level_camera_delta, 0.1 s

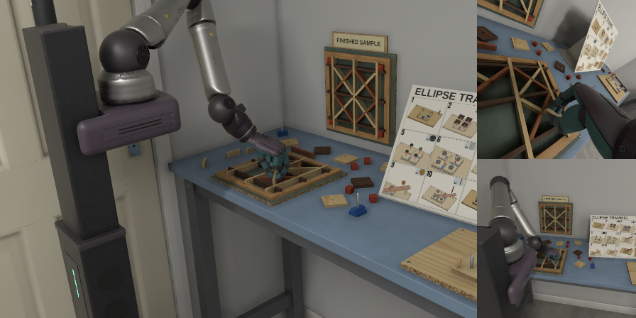R 53 583 1423, 7 100 4, 99 -6 -16, 3, tips 15 37 124, 23 55 125, 6 55 125, -10 43 56, -22 42 51. Base. Camera 1508, -3 35 94, 100 8 0

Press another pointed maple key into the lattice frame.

R500502498494500500497t502514495i498491496m499492496r500500500l500500500
